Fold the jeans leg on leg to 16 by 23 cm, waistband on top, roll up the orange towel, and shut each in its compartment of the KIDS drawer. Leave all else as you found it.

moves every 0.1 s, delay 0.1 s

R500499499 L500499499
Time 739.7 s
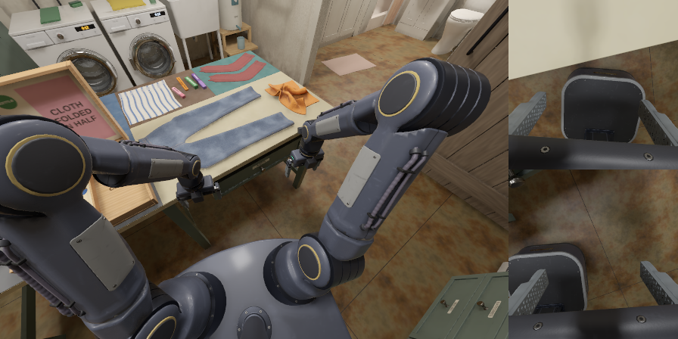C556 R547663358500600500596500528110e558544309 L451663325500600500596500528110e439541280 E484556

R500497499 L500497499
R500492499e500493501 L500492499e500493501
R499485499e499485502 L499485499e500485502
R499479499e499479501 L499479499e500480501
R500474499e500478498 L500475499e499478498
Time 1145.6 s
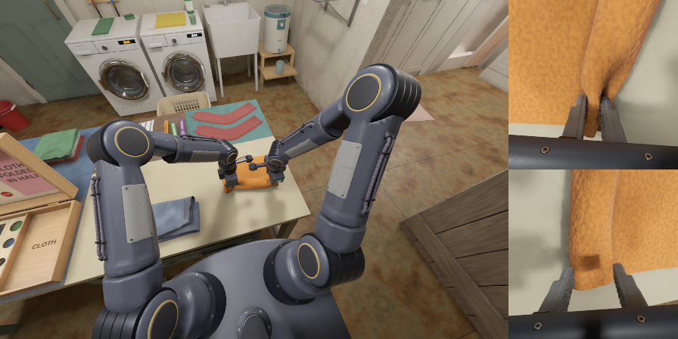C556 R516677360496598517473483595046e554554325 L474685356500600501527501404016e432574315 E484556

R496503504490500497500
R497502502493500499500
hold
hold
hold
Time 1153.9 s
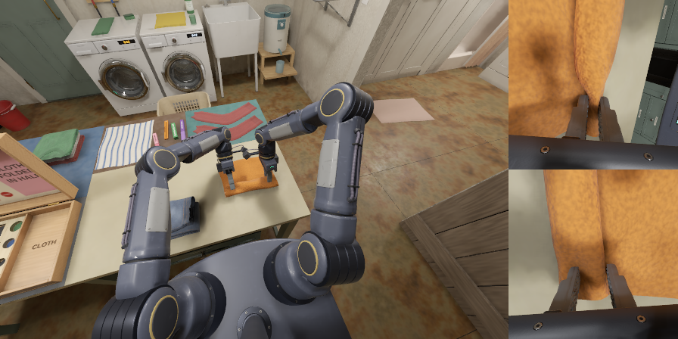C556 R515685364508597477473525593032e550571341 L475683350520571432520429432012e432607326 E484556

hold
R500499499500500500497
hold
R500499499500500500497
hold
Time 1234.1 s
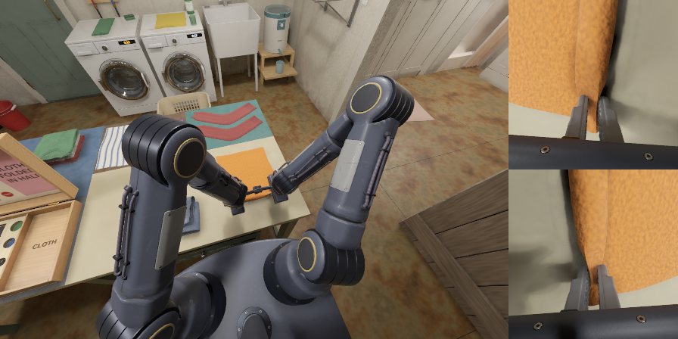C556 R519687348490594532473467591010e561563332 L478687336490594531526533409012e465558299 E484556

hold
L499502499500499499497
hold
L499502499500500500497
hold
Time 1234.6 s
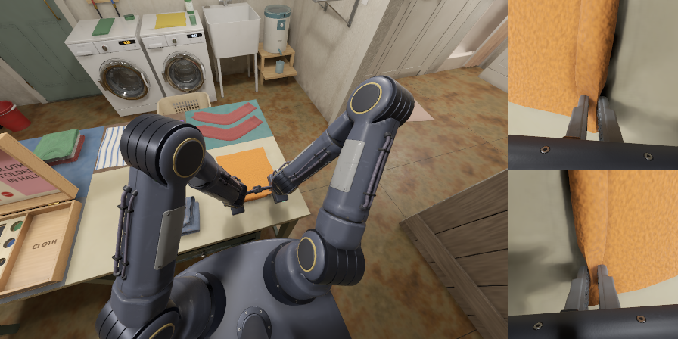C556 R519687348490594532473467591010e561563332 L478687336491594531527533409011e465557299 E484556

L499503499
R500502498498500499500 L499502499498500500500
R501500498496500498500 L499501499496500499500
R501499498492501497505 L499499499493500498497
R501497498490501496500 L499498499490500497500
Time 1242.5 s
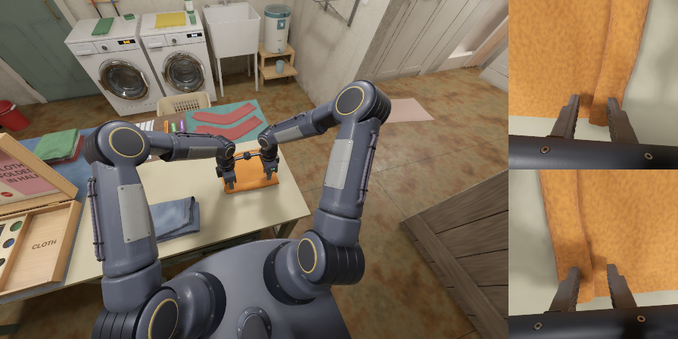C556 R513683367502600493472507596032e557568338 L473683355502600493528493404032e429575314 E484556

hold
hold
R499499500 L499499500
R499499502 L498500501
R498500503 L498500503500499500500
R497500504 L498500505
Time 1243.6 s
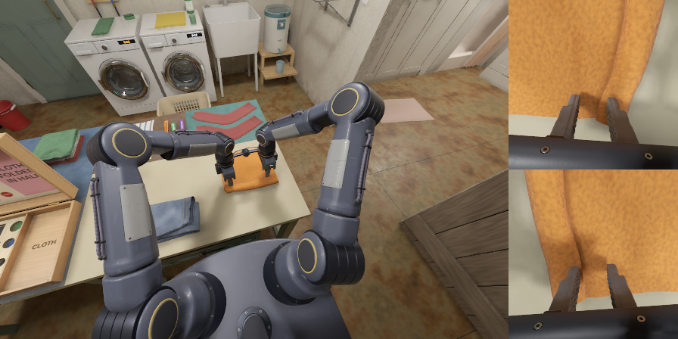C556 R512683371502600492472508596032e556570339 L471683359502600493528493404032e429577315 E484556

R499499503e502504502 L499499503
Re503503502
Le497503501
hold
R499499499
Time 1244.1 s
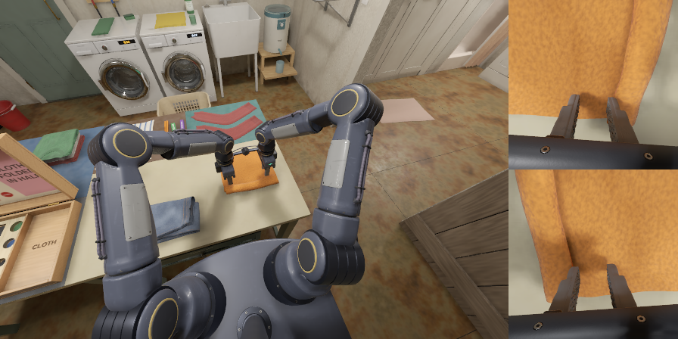C556 R512683372502600493472508596032e556572340 L471683360502600493528493404032e429578316 E484556

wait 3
L500499499
hold
hold
R499495498501500501480 L501495499501500500480
R499491497502500501500 L502491499
R499490494503500501500 L505490496502501501500
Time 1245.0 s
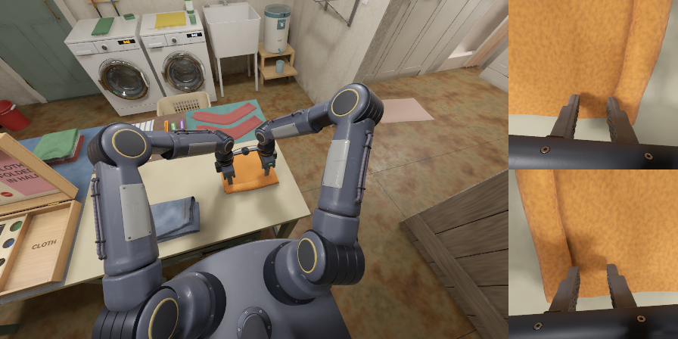C556 R511682372502600493472507596032e557571340 L471682360502600494528493404032e429577315 E484556

R498492491504500501500 L507492492503501501500
R499495485503500501500 L509495487503500501500
R501497481502500500500 L510497484
R502499479502500500500 L511499481502500500500
R502502479 L510502482502500500500
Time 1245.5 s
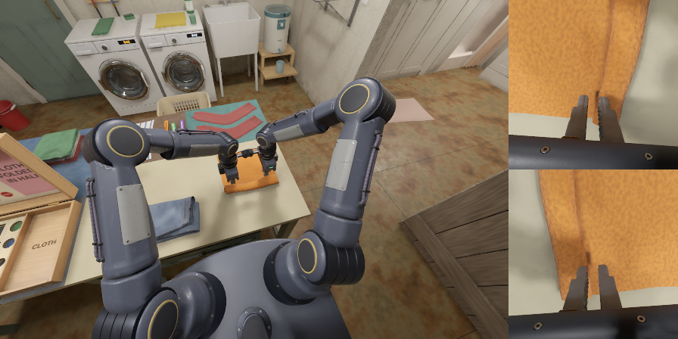C556 R511679366500600498472502596012e557565335 L475679356500600498528498404012e431572313 E484556

R501505484501500501500 L507505486
R501507490 L504507490
R500509495501500500500 L502509495501500500500
R500509497 L500509497
R500506499 L499506498500500500500
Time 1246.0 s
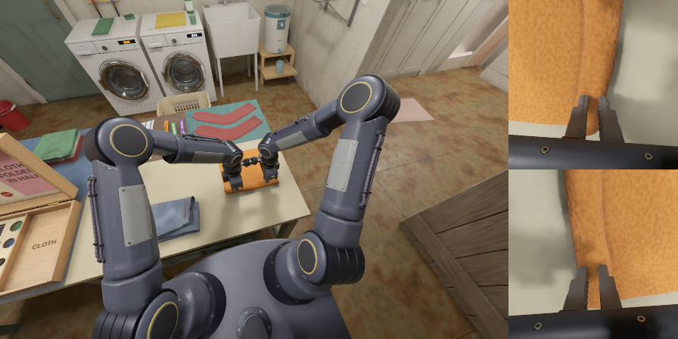C556 R512682360500600500472500596012e556563334 L479682350500600500528500404012e434570312 E484556

R500502499 L499502499
hold
hold
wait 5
R499499500 L499500501
R499499502 L499500502
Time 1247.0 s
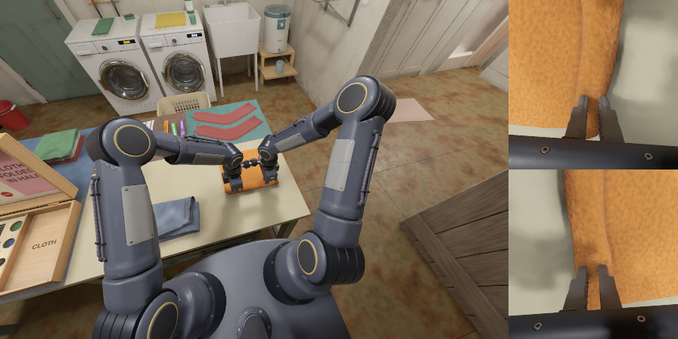C556 R512684359500600501472499596012e556564335 L479683350500600500528500404012e435571313 E484556

R499499503 L498500503
R499499504 L498500504
R498499505499500500500 L498500505
R498499505 L498499505
R498499505 L498499505
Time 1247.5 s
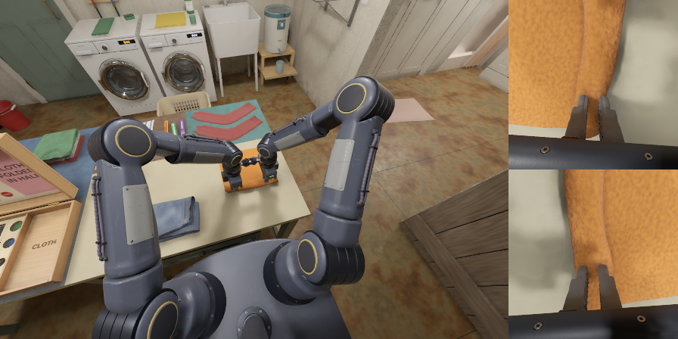C556 R511683362500600500472500596012e556565336 L478684352500600500528500404012e434572314 E484556

R498498505 L498498505
R498498505 L498498505
R498498505 L498498505
R498498505 L498499504
R498499505 L498499505
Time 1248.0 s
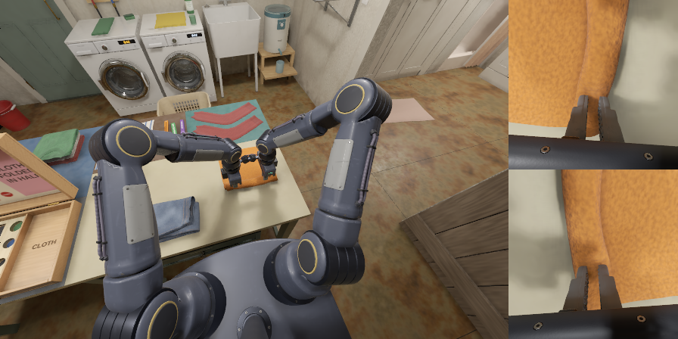C556 R511683365500600499472500596012e556566337 L477683355500600500528500404012e434573314 E484556

R498499504 L498499505
R498498505 L498498504
R498498504 L498498503
R498499502 L499499503
hold
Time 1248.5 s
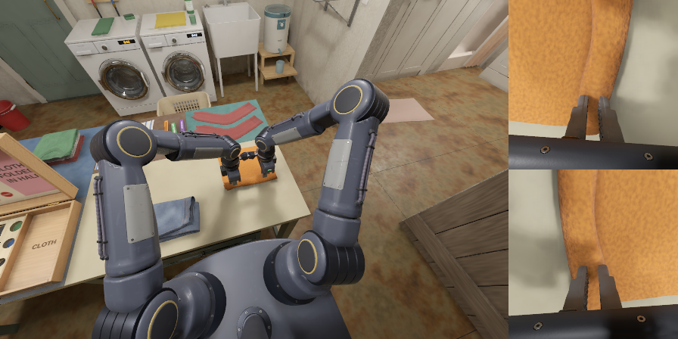C556 R510683368500600500472500596012e555567337 L476683358500600500528500404012e433574315 E484556

hold
hold
R500497499 L499497499
R500495499 L499495499
R500493499501499499500 L500493498
R500493499 L500492497
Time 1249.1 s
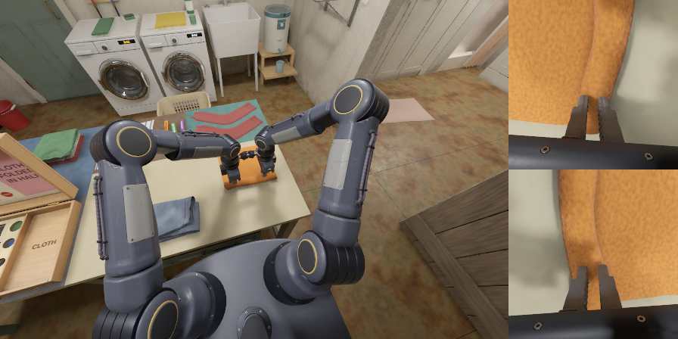C556 R510682368500600500472500596012e555567337 L476682359500600500528500404012e433574315 E484556

R500493498 L500493498
R500495498 L500495499
R500497499 L500497499
hold
hold
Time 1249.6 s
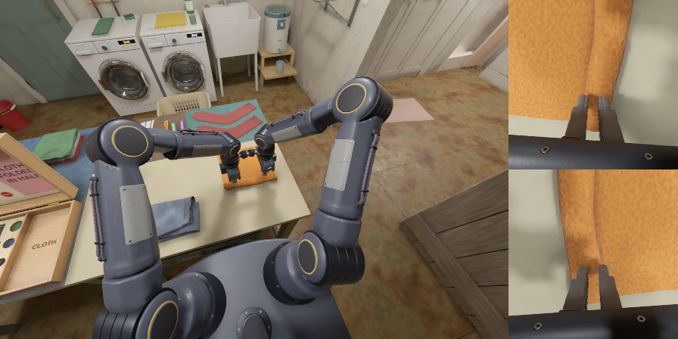C556 R510679368501600500471500596012e556565336 L476679358500600500528500404012e433573314 E484556

hold
R500499499500500500540 L500499499501500500540
R500499499500500500540 L500499499501500500540
R500499499500500500540 L499499499500500501540
R499499499500500500540 L499499499500500500540
R499500499500500500540 L500499499500500500540
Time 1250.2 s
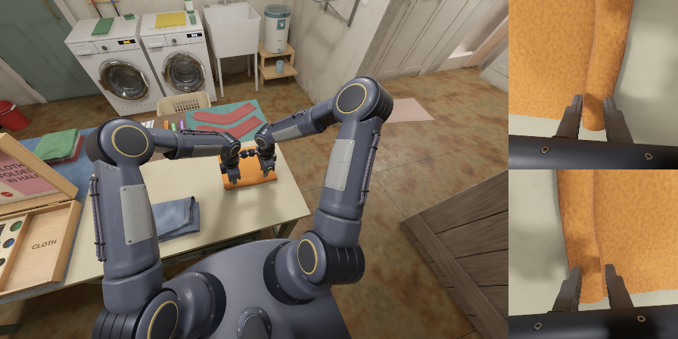C556 R510679368500600500471500596035e556565336 L476679358499600500528500404032e433572313 E484556

R499500499500500500534 L500499499500500500537
R500499499
hold
hold
hold
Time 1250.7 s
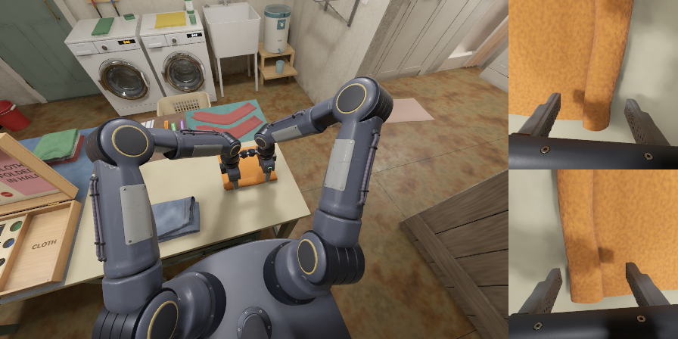C556 R510679368500600500472500596076e556566336 L476679358500600500528500404076e433572313 E484556

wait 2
L499500498
R502499496 L499500495
R504500492 L498500491
R504503491500501500500 L499503490
R503507493 L499507492
R502512495 L499512495
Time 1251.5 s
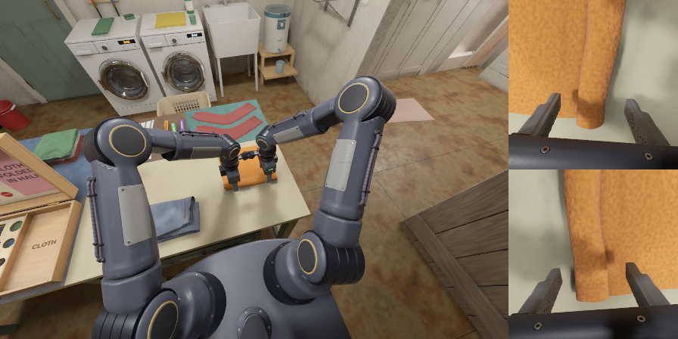C556 R511680366500600500472500596076e556565335 L476680356500600500528500404076e433571313 E484556

R501515497 L499514497
R500513499 L500513498
R499509499 L500509499
hold
R500500499
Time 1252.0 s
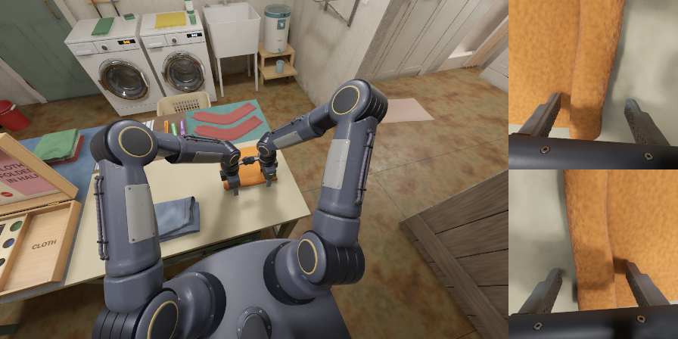C556 R512686365500600500472500596076e555568338 L476686354500600500528500404076e434574315 E484556

L499499499
hold
hold
R500499498 L500499498
R500499496
R501499494 L501500496
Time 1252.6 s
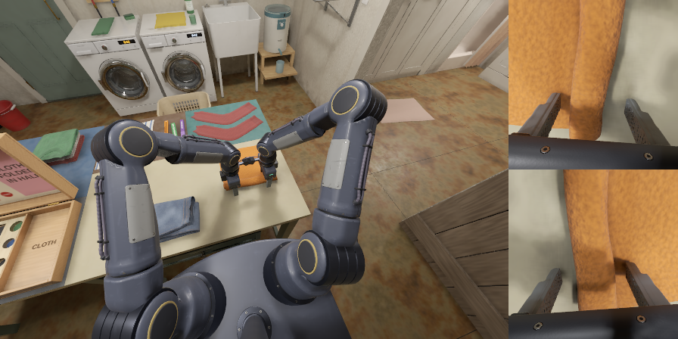C556 R512687365500600500472500596076e555568338 L476686354500600500528500404076e434574315 E484556

R501499493 L501500495
R501499493 L501499495
R501499493 L500499496
R502500492500500501500 L500500495
R502500492 L501500495
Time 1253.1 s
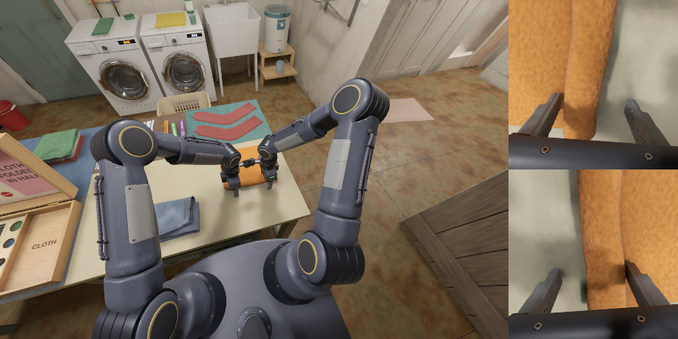C556 R512686362500600500472500596076e555567337 L476687352500600500528500404076e434574314 E484556

R502499492 L501499495
R501499493 L501499496
R501500494 L500499496
R501499496 L500499497
R500499497
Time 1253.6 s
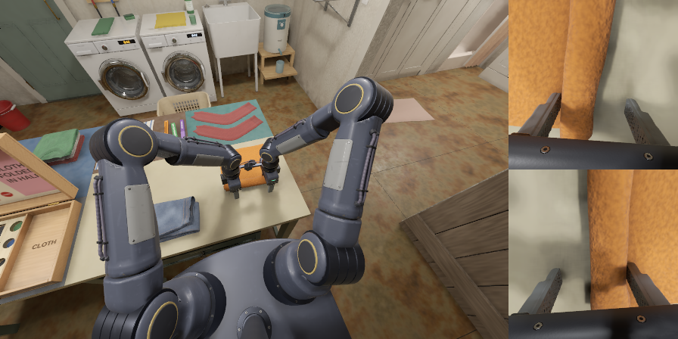C556 R513687358499600500472500596076e555565336 L477687351500600500528500404076e435573314 E484556

hold
hold
hold
R500495501501500499500 L499496500
R500491503 L499492502
R499489503501500500500 L499489502
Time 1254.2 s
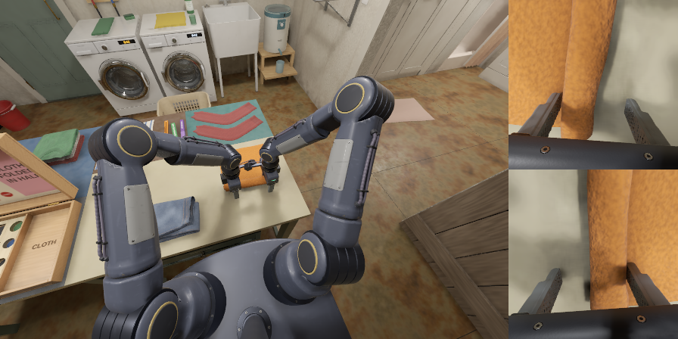C556 R514685359500600501472500596076e555565335 L477686351500600500528500404076e435572314 E484556

R500489501 L499489501501500500500
R500488500501500500500 L499488500
R500488499 L500488499501500500500
R499492499 L500492499
hold
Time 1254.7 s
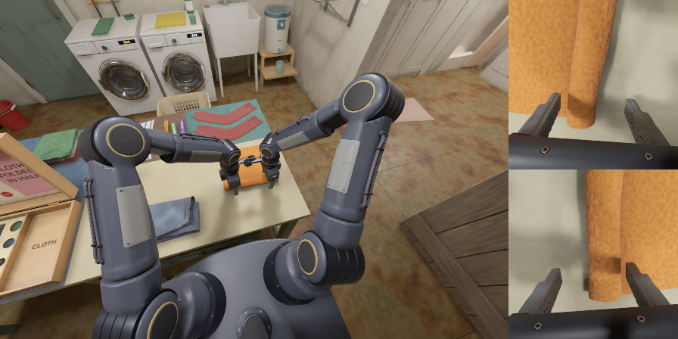C556 R514680359500600502472498596076e557561332 L476680352500600502528502404076e433569311 E484556

R500499499
hold
R500499499501500500460 L499499499501500500460
R500499499503500501500 L499499499502500501500
R500499500505500502500 L499499499504500501500
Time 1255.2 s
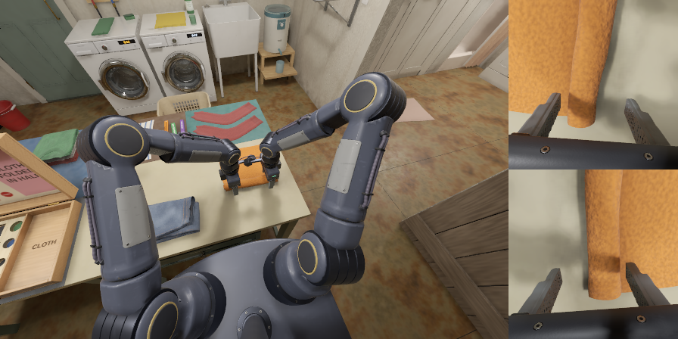C556 R514679360500600503472497596074e557561332 L476680352499600502528502404074e433569311 E484556

R500499501507500502500e501496496 L499498500507500502500e504493496
R500498501509500502500 L498498501510501503500
R501498501510500503500 L498498501510501503500
R501498500510500503500 L499498500510500503500
R501498500511500503500 L498498500511500503500
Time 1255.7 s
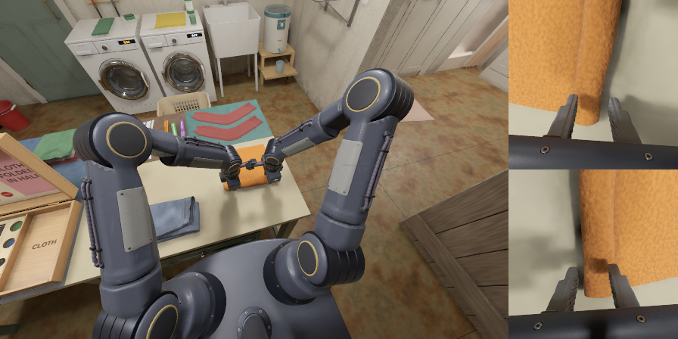C556 R514679360495598517473482595036e556557329 L476679353495598517527517405036e437564308 E484556

R500497501510499503500 L498498500510500502500
R500498500508500503500 L498498500508500502500
R500498500506500502500 L499498500506500502500
hold
hold
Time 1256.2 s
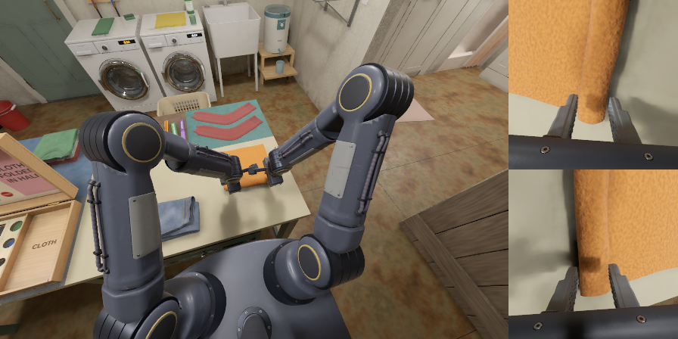C556 R514678361490595531473467591036e550553325 L475678353491595531526532409036e447559304 E484556

R500500499
hold
hold
Re496499500
Re489497498
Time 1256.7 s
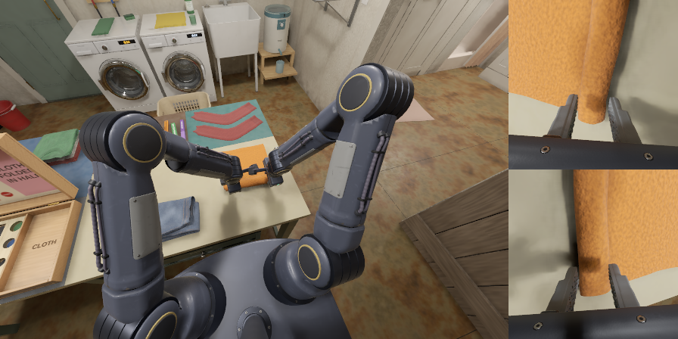C556 R514678361490595531473467591036e551553325 L475678353491595531526532409036e447559304 E484556

Re483495496
Re480495495
Re480495495
Re483497496
hold
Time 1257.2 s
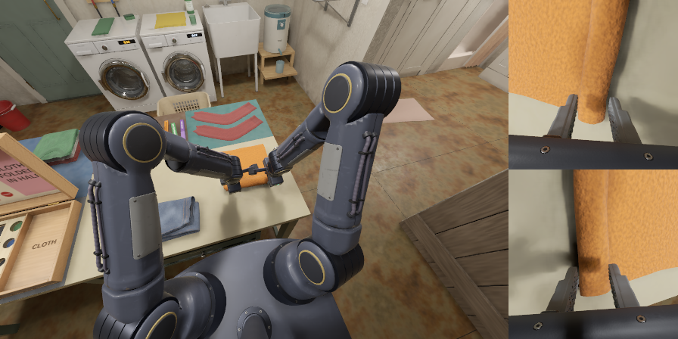C556 R514678361491595531473467591036e542550323 L475678353491595531526532409036e447559304 E484556

hold
hold
R500501499500500500505 L500501499501500500503
R499503500 L500503499
R499505501 L500505499500499500500
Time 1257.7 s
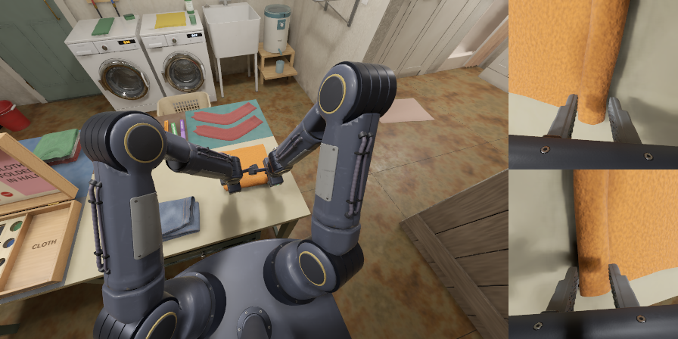C556 R514679361490595531473467591036e540550322 L475679353491594532526533409036e448559304 E484556

R499507501 L499507500500499500500
R500508500 L499508500
R500507500 L500508499
R499507499 L500507499
R499507499 L500507500
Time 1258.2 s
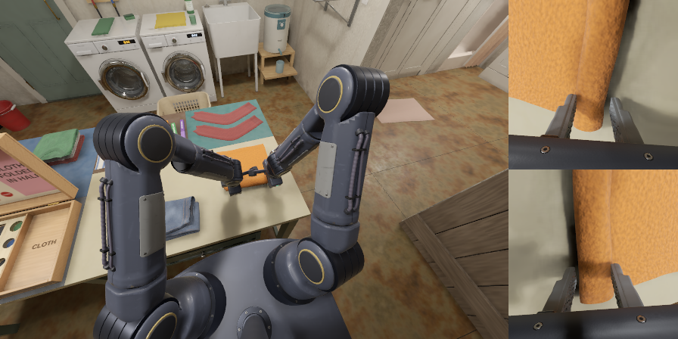C556 R514683362490595531473467591041e541553326 L475683353491594531527533409039e450561305 E484556

R500506499 L500506500
R500505499 L499504499
L499502499
hold
hold
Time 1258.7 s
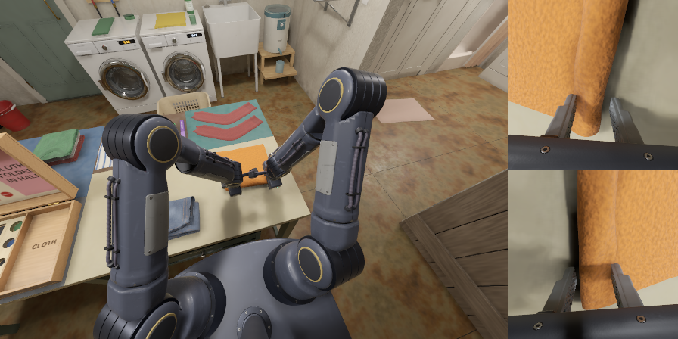C556 R514685362490595531473467591041e543556330 L475686354491594531527533409039e452563307 E484556

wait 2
Re512505504
Re524509507
Re528512508 L500499499
Re528513507
Re527515507
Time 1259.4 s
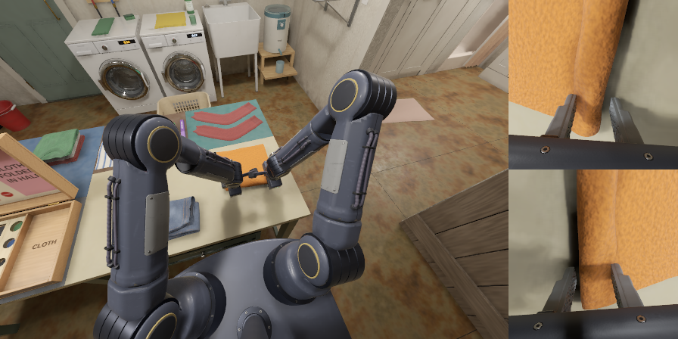C556 R514685362491595531473467591041e552559332 L475686354491594532527533409039e452563307 E484556

Re528517506
Re528519506
Re529521506
Re527522505
Re521519504
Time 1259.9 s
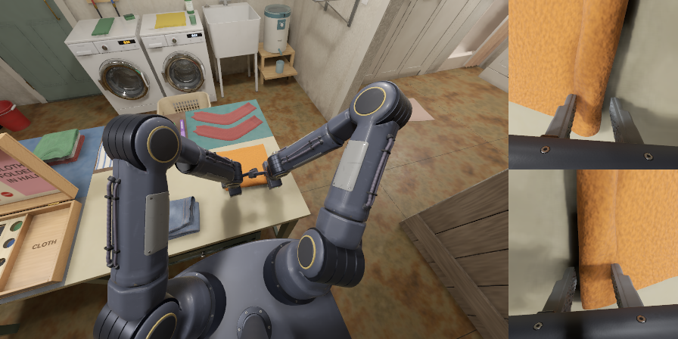C556 R514685362491595531473467591041e567568334 L475686354491594531527533409039e452563307 E484556

hold
hold
hold
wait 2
R500500499 L500500499
L499501499
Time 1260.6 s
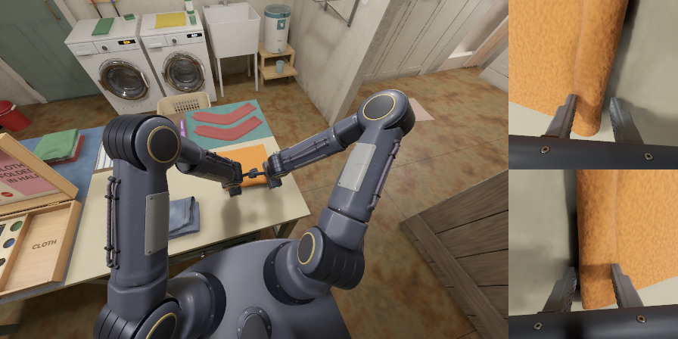C556 R514686362490595531473467591041e572573335 L475686354491594531527533409039e452563307 E484556

R499501500 L499501500
R499501500 L499501500
R499501499 L500501499
hold
hold
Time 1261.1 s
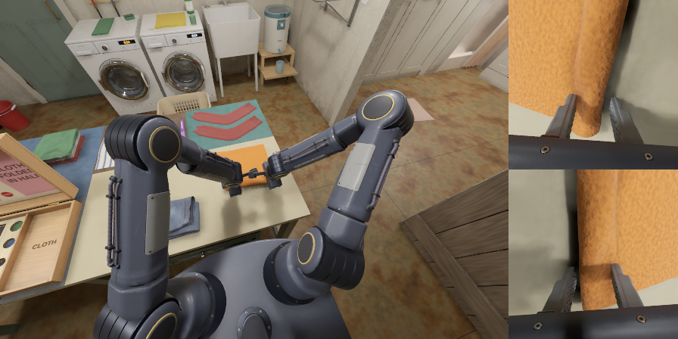C556 R514686362490594531473467591041e572573336 L475686354491594532527533409039e452563307 E484556

R500500499500501499497 L500501499500500500497
hold
R499500499500500500500 L500501498
R499500499500499500497 L500501498500500500496
R500500498500500500500 L499500499501500500497
